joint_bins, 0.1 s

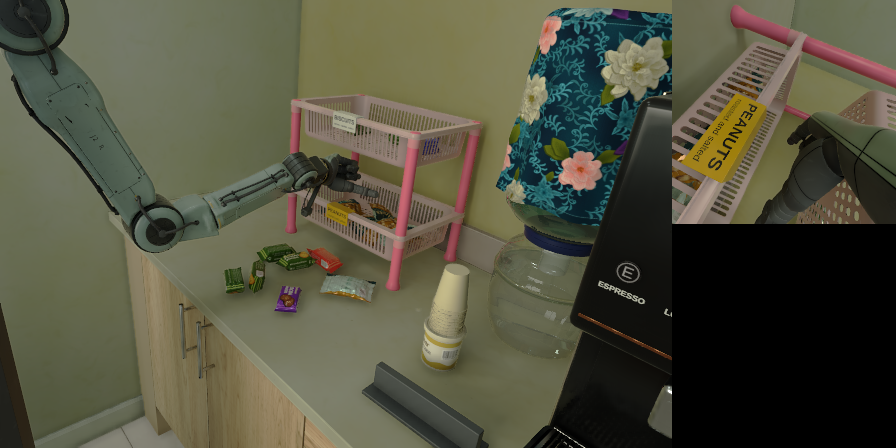R joints 19 19 89 33 -35 -112, 799 -206 206, 75 -60 -28, 63 78 1, 83, tips 20 -13 147, 19 125 148, 8 52 90, -14 49 79. Torso joints 751. Base. Camera -292 -818 632, 77 49 -40, 56 -82 8

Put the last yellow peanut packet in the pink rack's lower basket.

129 117 142 131 130 123 184 128 128 128 128 128 128 128 128 128 128 128 128 128 128 128 128
